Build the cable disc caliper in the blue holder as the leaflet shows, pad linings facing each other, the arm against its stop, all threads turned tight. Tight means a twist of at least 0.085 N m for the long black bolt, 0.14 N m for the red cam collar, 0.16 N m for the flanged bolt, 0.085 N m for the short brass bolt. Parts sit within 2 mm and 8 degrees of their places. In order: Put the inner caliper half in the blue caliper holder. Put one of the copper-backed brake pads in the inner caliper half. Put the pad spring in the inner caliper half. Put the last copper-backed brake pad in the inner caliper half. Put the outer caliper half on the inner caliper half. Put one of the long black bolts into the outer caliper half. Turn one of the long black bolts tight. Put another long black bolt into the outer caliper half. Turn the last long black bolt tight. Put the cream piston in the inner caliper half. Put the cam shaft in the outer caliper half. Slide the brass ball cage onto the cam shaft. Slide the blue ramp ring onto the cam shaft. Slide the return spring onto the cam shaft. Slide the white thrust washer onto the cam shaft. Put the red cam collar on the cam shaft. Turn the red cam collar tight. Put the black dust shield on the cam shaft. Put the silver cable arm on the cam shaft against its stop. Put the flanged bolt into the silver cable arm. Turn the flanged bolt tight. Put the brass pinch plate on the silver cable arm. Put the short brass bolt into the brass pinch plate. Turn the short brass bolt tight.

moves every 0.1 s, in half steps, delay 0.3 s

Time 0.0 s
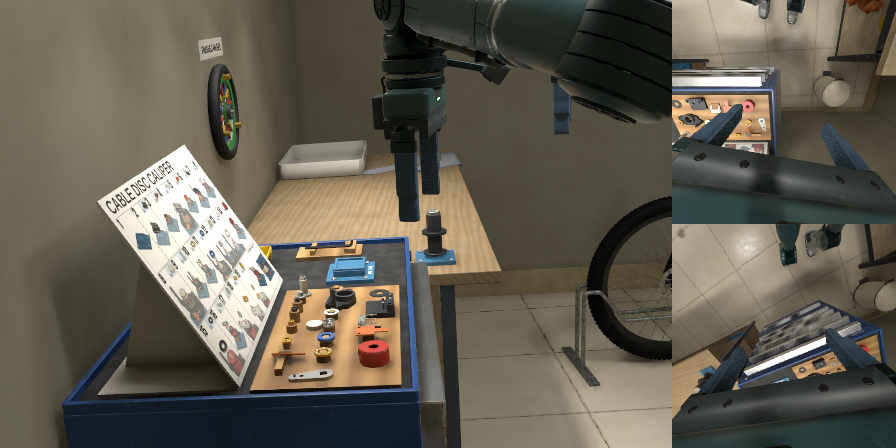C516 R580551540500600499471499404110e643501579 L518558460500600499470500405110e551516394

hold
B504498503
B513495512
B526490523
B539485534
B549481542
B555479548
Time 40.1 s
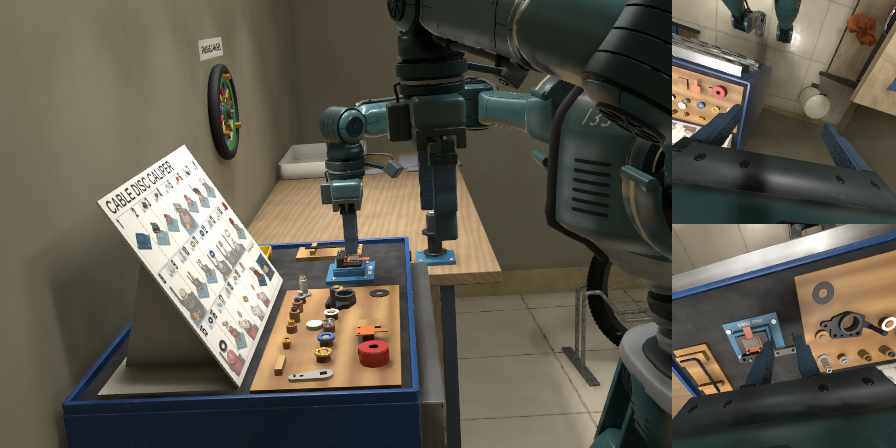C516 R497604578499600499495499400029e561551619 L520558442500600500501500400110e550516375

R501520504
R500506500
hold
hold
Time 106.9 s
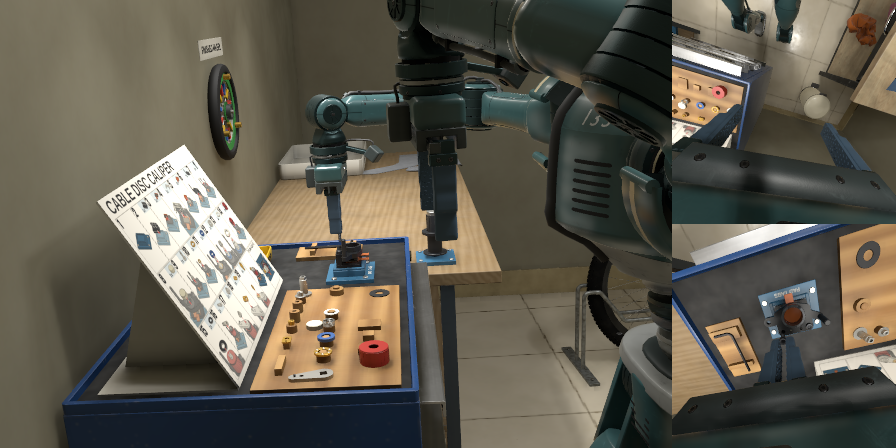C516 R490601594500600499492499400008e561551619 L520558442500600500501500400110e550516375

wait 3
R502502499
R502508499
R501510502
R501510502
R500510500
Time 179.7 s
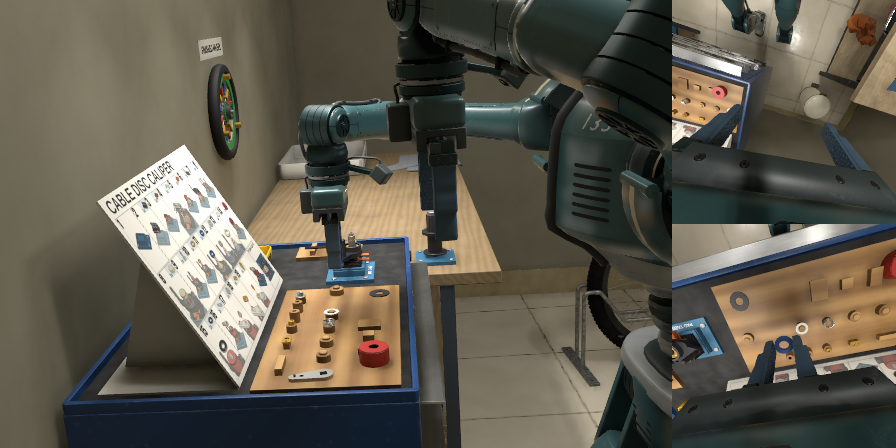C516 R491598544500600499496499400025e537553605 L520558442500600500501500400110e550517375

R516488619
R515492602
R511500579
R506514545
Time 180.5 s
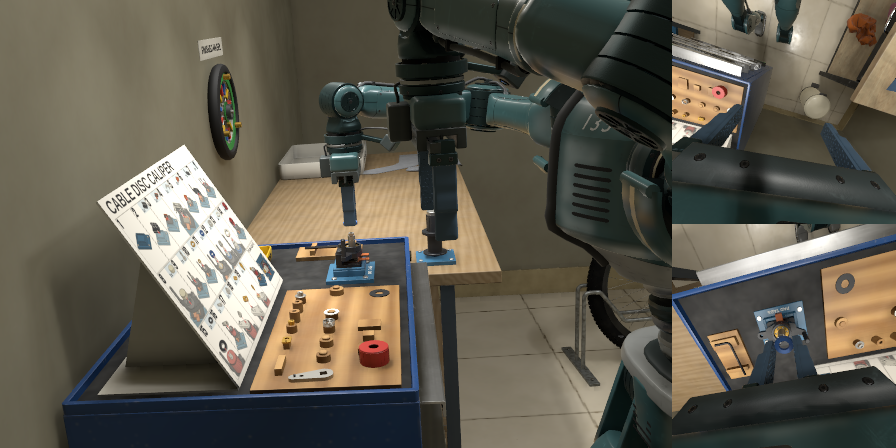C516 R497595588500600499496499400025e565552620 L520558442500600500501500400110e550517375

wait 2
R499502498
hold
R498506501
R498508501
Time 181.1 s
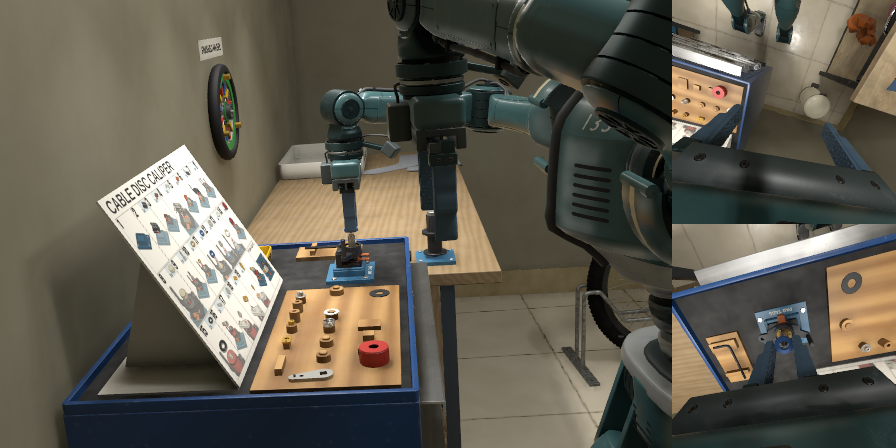C516 R497598589500600499496499400025e565553621 L520558442500600500501500400110e550517375

R500506500
hold
hold
hold
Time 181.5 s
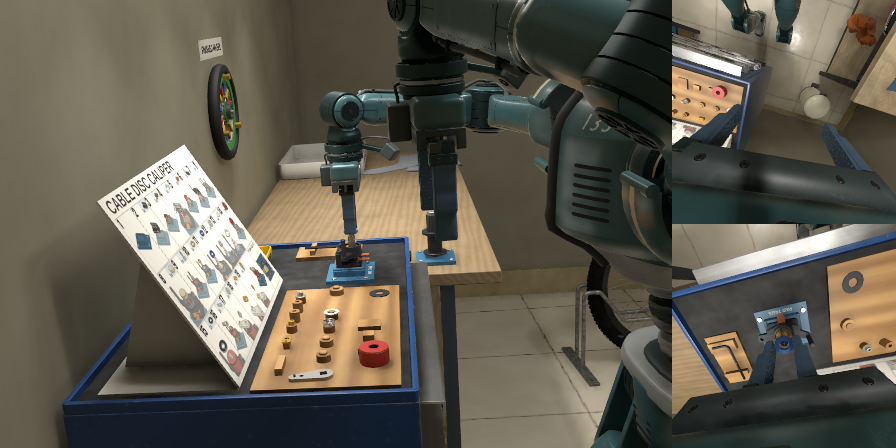C516 R497599589500600499496499400025e565553621 L520558442500600500501500400110e550517375

hold
R500502500500500484500
R500502500498500470500
R499504498499500477500
R500504500
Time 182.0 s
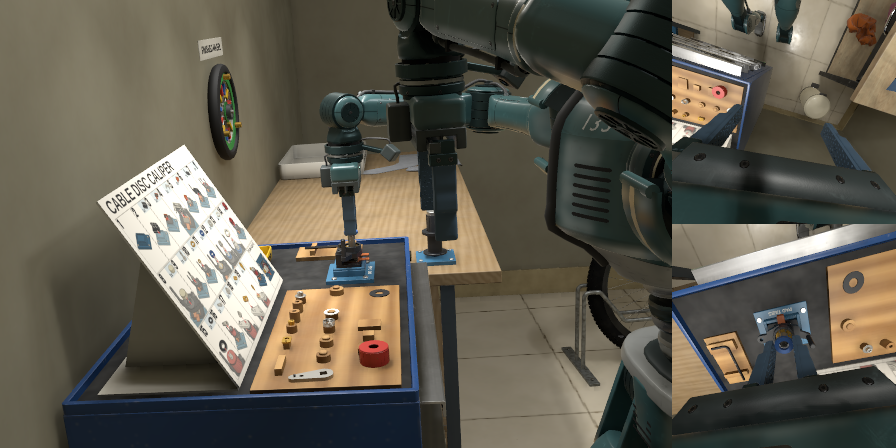C516 R497599589501600499496499400025e565553621 L520558442500600500501500400110e550517375

hold
R503502500
R500502500499500506500
R500502500500500513500
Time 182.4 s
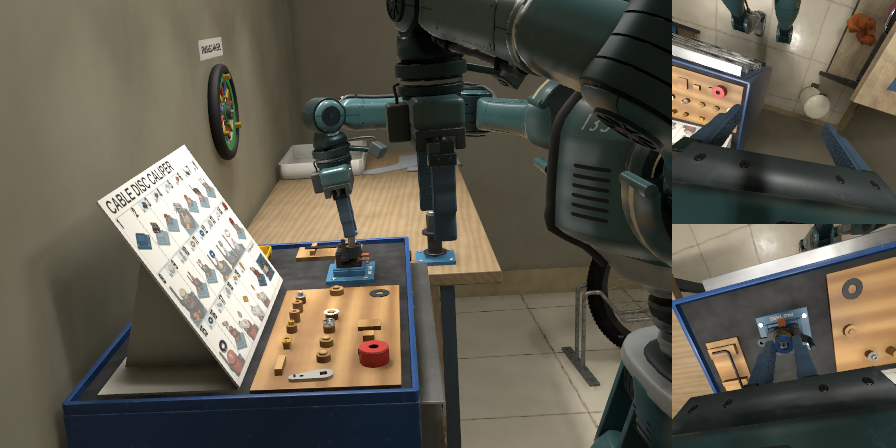C516 R497600589514599499496500400025e559554618 L520558442500600500501500400110e550517375

R501500502501500517500
R500502500500500516500
R500502500499500508500
hold
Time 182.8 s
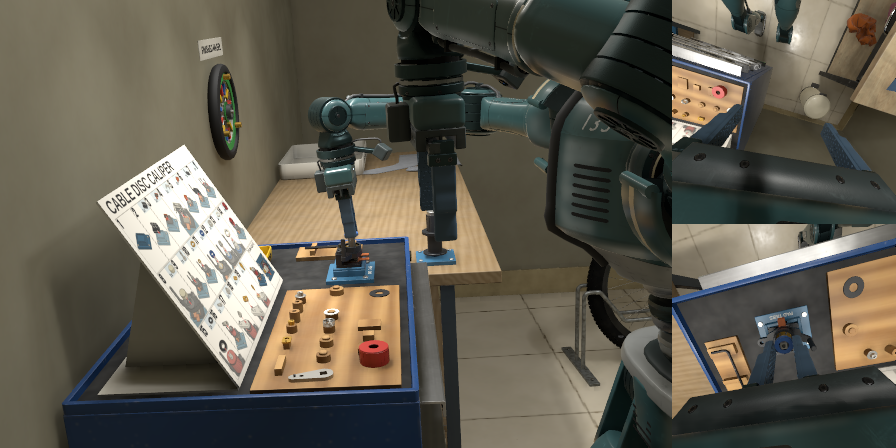C516 R497600589508600499496500400025e561554619 L520558442500600500501500400110e550517375

hold
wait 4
R497504500500500487500e475496492
R497506500500500474500
R497508500499500477500
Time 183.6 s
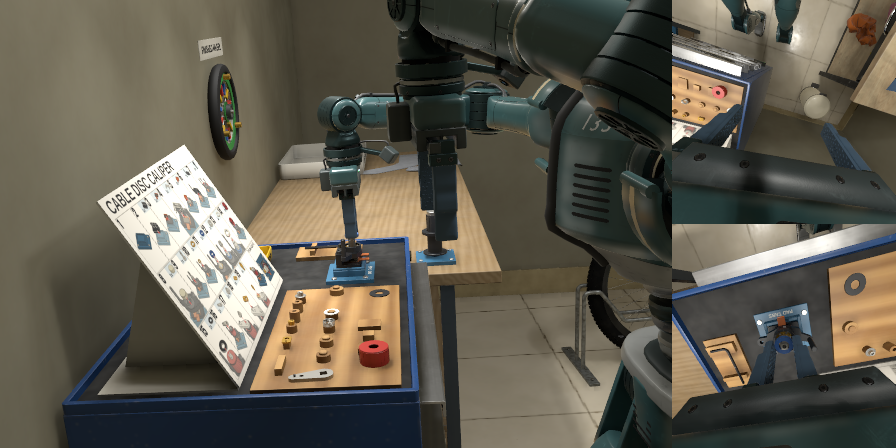C516 R497601589502600499496499400025e564554620 L520558442500600500501500400110e550517375

R500506500
R503504500
R504502499500500503500
R502502499501500507500
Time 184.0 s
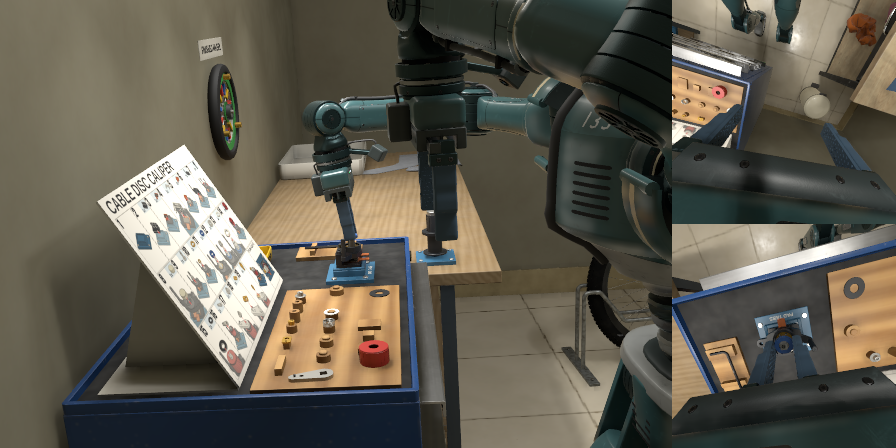C516 R496602589515599499496499400025e558554618 L520559442501600500501500400110e550517375

R500500500500500513500
R500500500500500516500
R500500500500500516500
R500500500501500510500
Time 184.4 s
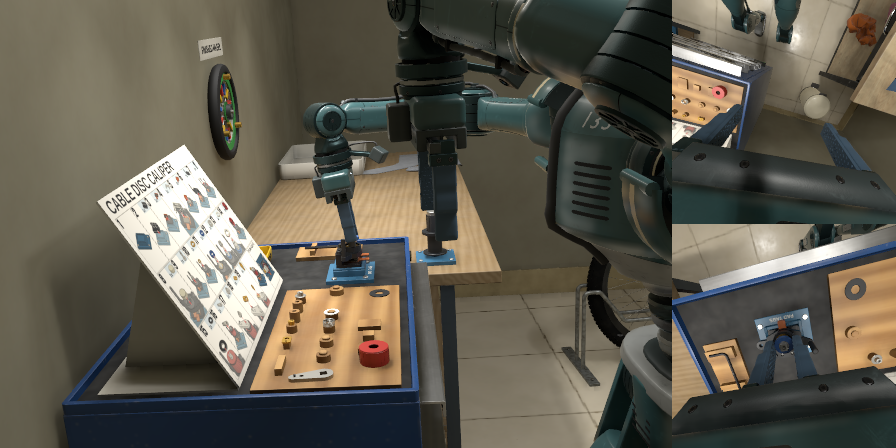C516 R497602589513599499496500400025e559554619 L520558442500600500501500400110e550517375

hold
hold
hold
hold
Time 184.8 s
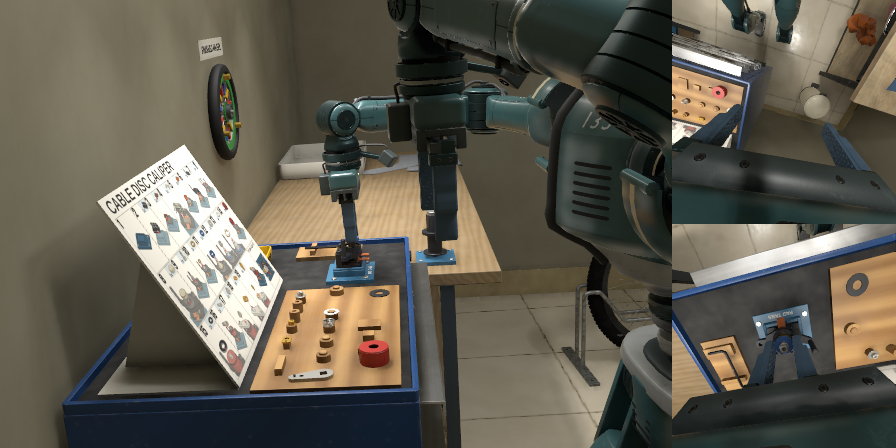C516 R497602589503600499496499400025e564553620 L520558442500600500501500400110e550517375

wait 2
R498504501501500507500
R498508501502500514500
R500508500500500513500
R500506500
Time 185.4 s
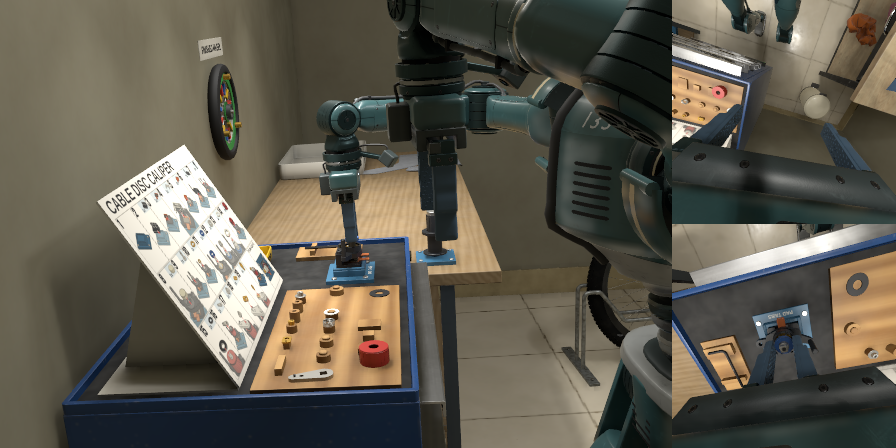C516 R497602589503600499496499400025e564553620 L520558442500600500501500400110e550517375

R498506501
R500506500
hold
R503500500502500499500
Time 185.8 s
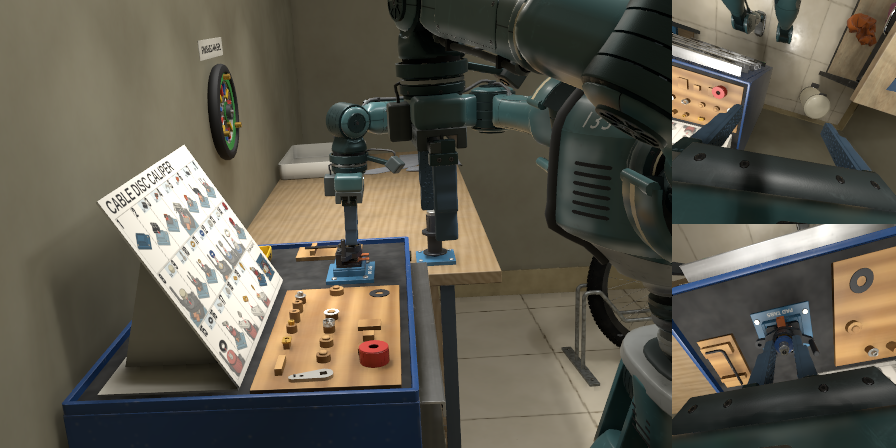C516 R497604589495600499496499400025e568553621 L521558442500600500501500400110e550517375

R503500500501500494500
R502502499499500493500
R500502500499500490500
R500502500499500490500
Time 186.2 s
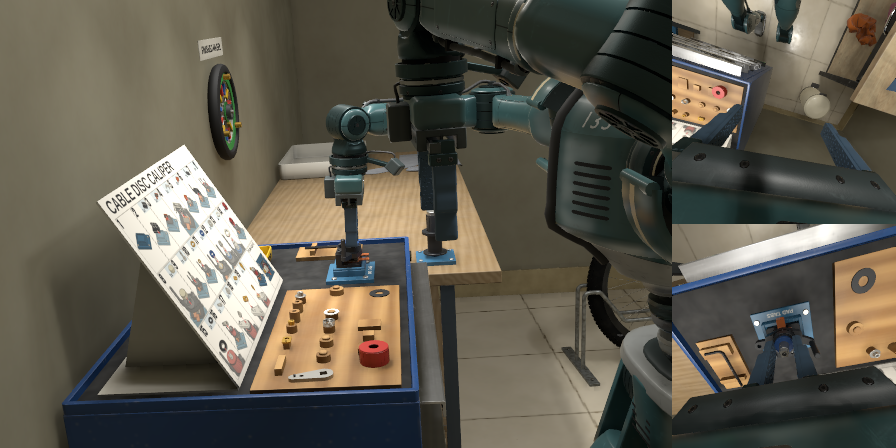C516 R497605589496600500496500400025e568554621 L520558442500600500501500400110e550517375

R500502500499500493500
R497502500
hold
hold
